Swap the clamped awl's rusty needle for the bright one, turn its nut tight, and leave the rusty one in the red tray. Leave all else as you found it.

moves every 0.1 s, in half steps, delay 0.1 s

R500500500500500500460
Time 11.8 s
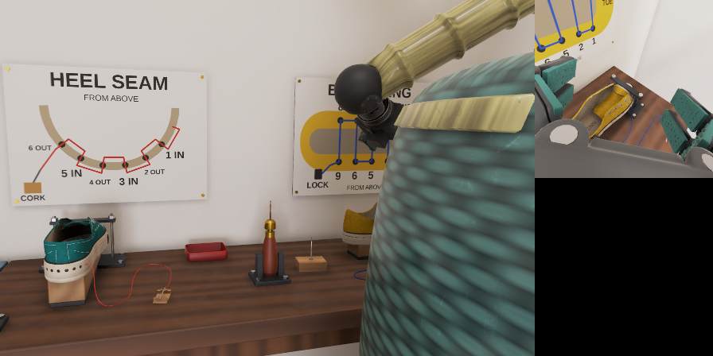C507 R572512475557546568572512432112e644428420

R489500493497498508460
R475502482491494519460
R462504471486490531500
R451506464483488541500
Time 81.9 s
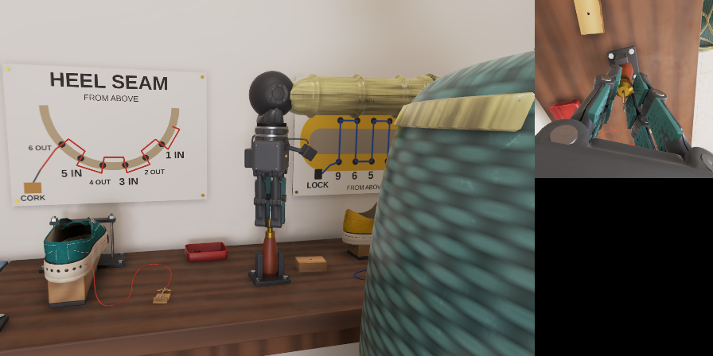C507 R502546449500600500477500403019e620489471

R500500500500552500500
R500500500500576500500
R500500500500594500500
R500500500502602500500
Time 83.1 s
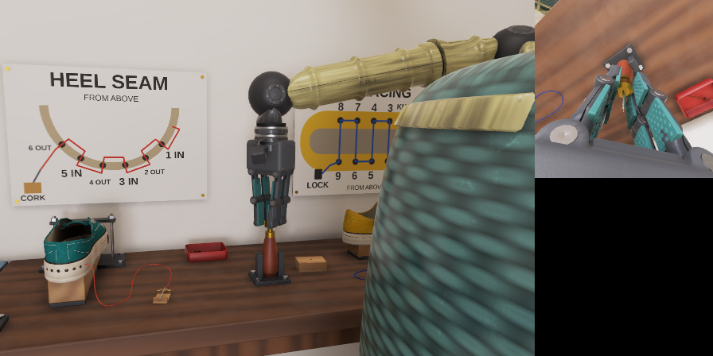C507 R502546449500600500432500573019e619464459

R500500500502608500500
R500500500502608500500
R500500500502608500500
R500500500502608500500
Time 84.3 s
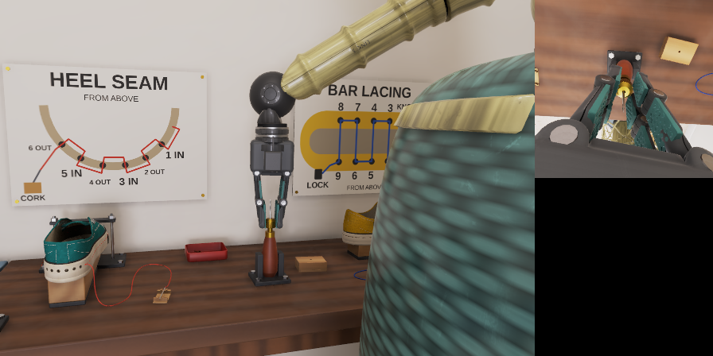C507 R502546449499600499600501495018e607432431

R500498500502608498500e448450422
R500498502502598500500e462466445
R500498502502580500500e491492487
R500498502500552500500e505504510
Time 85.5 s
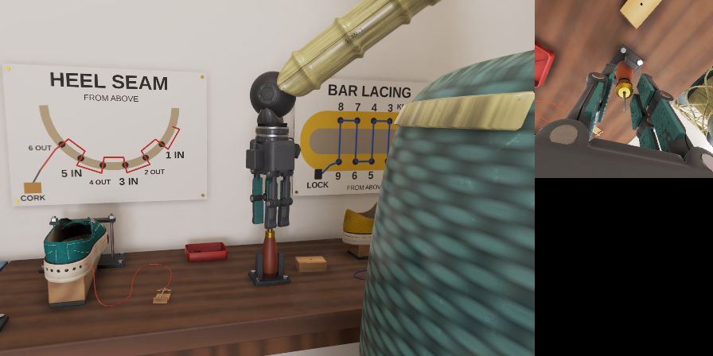C507 R502546449500600500557500418031e599423419

R500500498500468498500e532532550
R500502500500442500500
R502502502500416500500
R498500498500398500500
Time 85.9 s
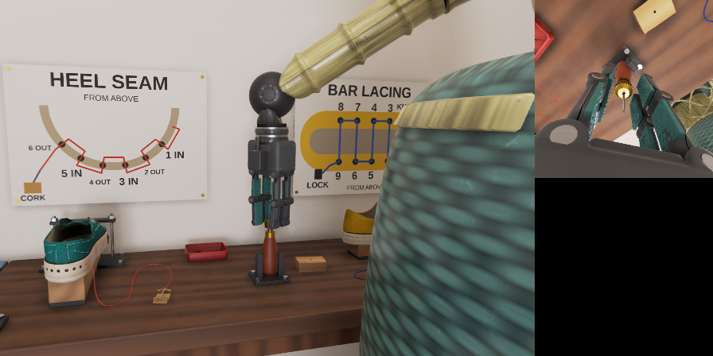C507 R502546449500600500580500439031e604428427

R498500498498394500500
R500502502498394500500
R500500500500392500500
R500500498500394500500
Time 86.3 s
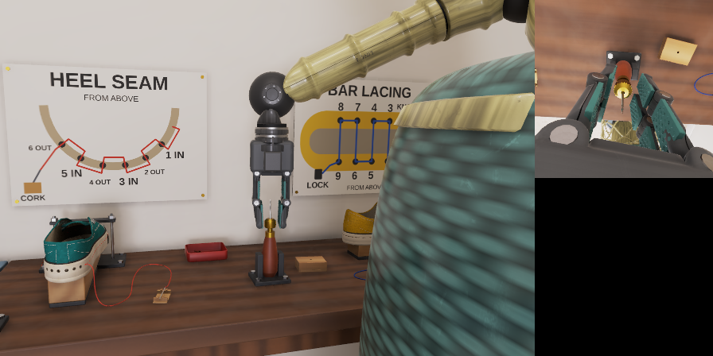C507 R502546449500600500596500526031e614443444

R500500498500400500500e515540533
R500502500498406500500
R498500498498404498500
R500500500500398500500
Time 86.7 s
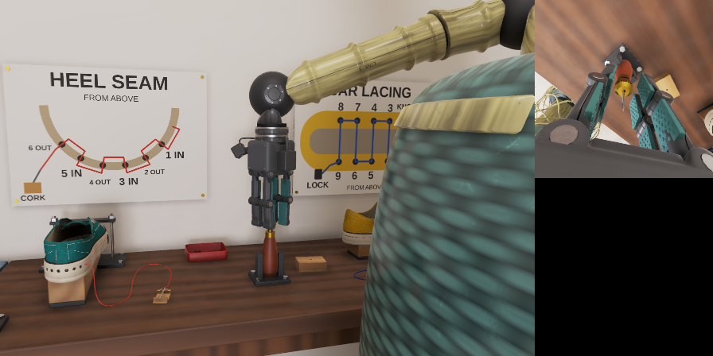C507 R502546449500600500561500580031e616451450

R500500500500394500500
R500500500500394500500
R498502500498392500500
R500502500498392498500
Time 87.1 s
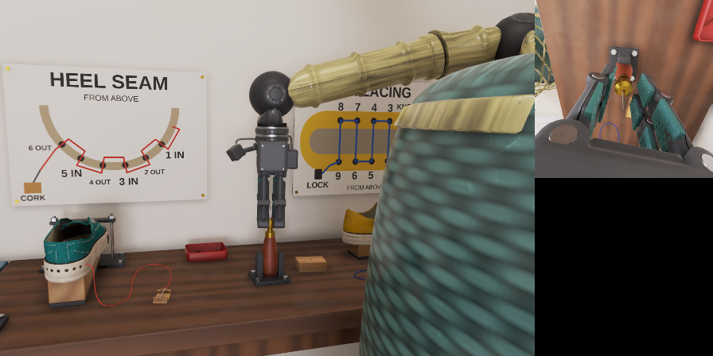C507 R502546449500600500474500597031e619465460

R500500498500392498500
R498500498500392500500
R500500500500394500500
R500500500500394500500
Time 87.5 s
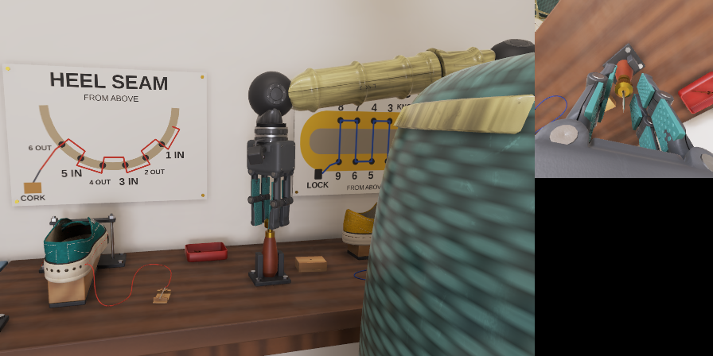C507 R502546449500600500417500556031e620473464

R500500498500394500500
R498502498498394498500
R500502500500396498500
R500500500500398500500
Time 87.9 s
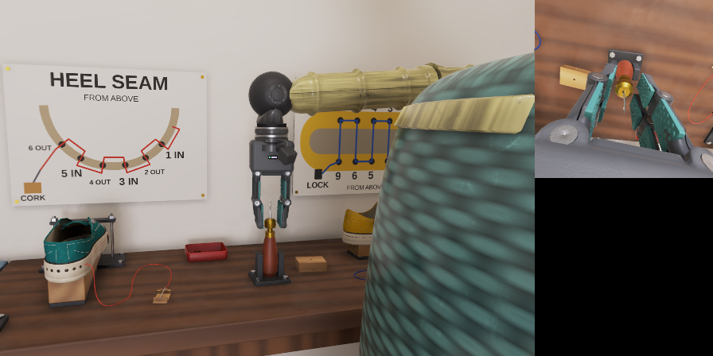C507 R502546449500600500405500469031e620484469

R500500498500398500500
R500500500500398498500
R498500500500404498500
R498500500498418500500
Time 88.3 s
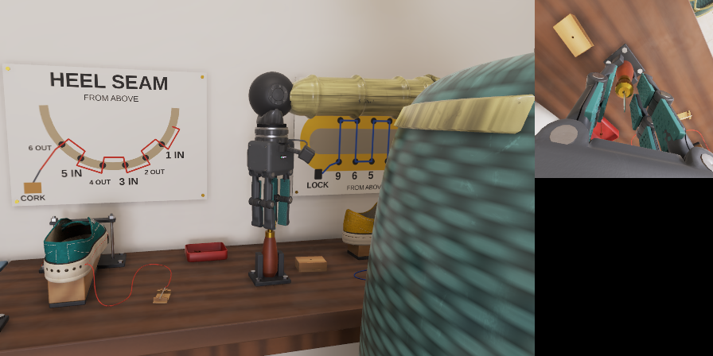C507 R502546449500600500445500417031e620489471

R500500500500442500500e499526508
R500500500500472500500
hold
hold
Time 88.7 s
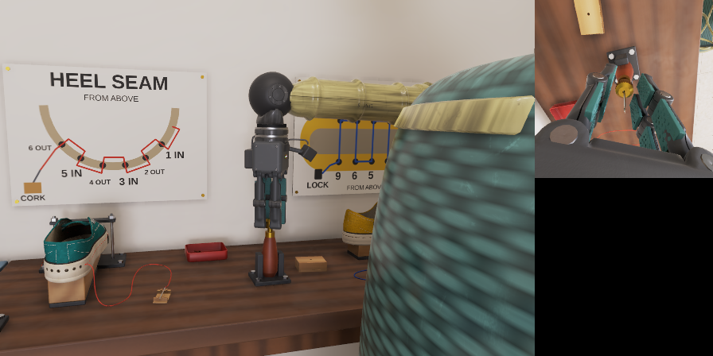C507 R502546449500600500477500403031e619494473

R500500500500502500478
hold
hold
hold
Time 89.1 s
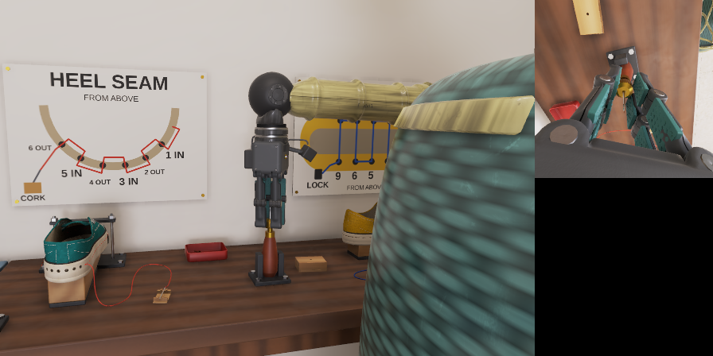C507 R502546449500600500477500403019e619494473

R500498500500512500500
R500498500502538500500
R500500500502566500500
R500500500500588500500
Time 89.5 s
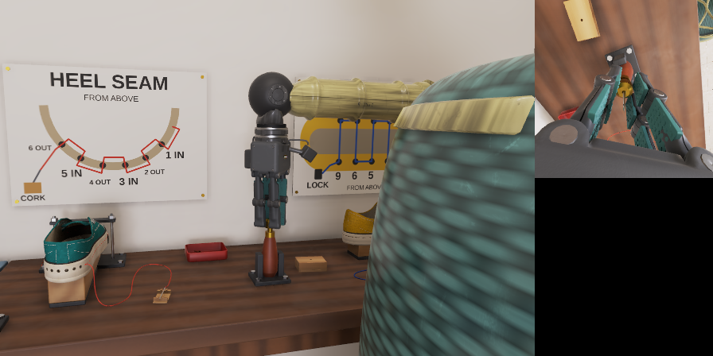C507 R502546449500600500451500413018e620491472

R500500500500600500500
R500500500502602500500e501466488
R500500500502602500500
R500500500502604500500
